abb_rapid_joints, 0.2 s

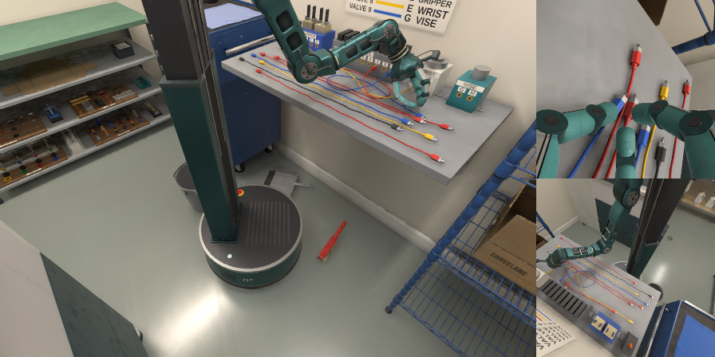R joints -18 20 92 -22 -74 127, 588 -2 923, 31 -73 -61, -68 -62 40, 16, tips 0 -18 152, 13 8 151, -14 8 151. Torso joints 699. Base. Camera 161 -794 1391, -5 69 -72, 100 4 -3
MoveAbsJ [-17.7,20.3,91.7,-22.2,-73.6,127.3], vmax, fine, tool0;
g_MoveTo 16.0;
Set_thumb [0.0,-17.5,151.8];
Set_index [13.4,7.7,151.1];
Set_middle [-13.7,7.9,151.1];
Set_torso [699.2];
Set_base [0.0,0.0,0.0];

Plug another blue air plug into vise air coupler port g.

MoveAbsJ [-18.8,20.6,92.9,-22.7,-75.6,127.8], vmax, fine, tool0;
g_MoveTo 25.8;
Set_thumb [0.0,-20.9,152.3];
Set_index [18.0,10.3,152.5];
Set_middle [-18.3,10.6,152.3];
